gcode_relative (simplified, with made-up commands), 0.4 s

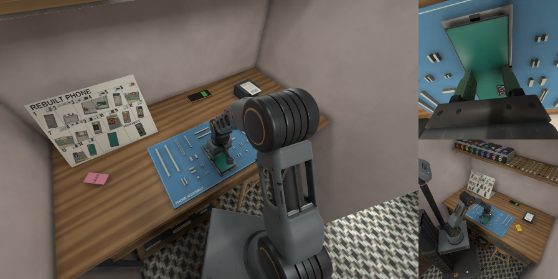R 429 205 42, 0 0 -100, -65 76 0, 52. Base. Head 10 53. Camera 13 179 695, 60 10 -80, 17 -99 0

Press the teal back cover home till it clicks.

G91 G1 X-0.6 Y-0.1 Z10.5 A0.1 B0.2 C0.0 S89.5
